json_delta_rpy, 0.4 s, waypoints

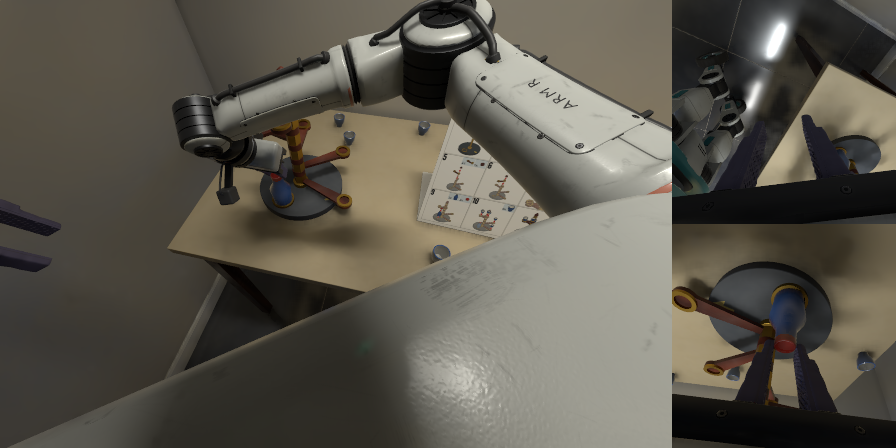R 574 -56 130, 44 -32 -84, 59 81 0, 27. L 430 284 258, -1 -29 -96, 100 -4 0, 47. Base. Head -23 57. Camera 134 -27 544, 50 -21 -84, -39 -92 0

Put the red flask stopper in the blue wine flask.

{"right": {"position": {"x": 0.4, "y": -0.3, "z": 0.9}, "rotation": {"roll": 0.1, "pitch": -0.1, "yaw": -0.7}, "grip": 0.32}, "left": {"position": {"x": 0.1, "y": -0.1, "z": 0.0}}, "base": {"forward": 0.7, "left": 0.0, "turn_left": 0.0}, "head": {"pan": 0.4, "tilt": -0.1}}
